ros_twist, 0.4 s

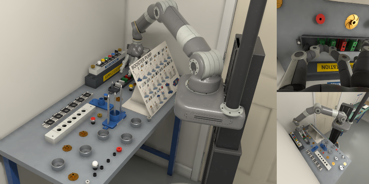R 466 -564 909, 3 7 -100, 31 95 8, 0, tips 0 -9 174, 30 117 163, 0 7 177, -30 115 164. Base. Camera 140 1292 1903, 13 -84 -53, -98 -19 6

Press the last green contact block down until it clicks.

twist: {linear: {x: 0.000, y: 0.000, z: -0.002}, angular: {x: 0.00, y: 0.00, z: 0.00}}
gripper: {position: 0.000}
thumb: {thumb_x: 0.000, thumb_y: 0.003, thumb_z: -0.003}
index: {index_x: 0.000, index_y: -0.006, index_z: 0.004}
middle: {middle_x: 0.000, middle_y: -0.004, middle_z: -0.003}
ring: {ring_x: 0.000, ring_y: 0.000, ring_z: 0.000}
cmd_vel: {linear: {x: 0.000, y: 0.000}, angular: {z: 0.000}}
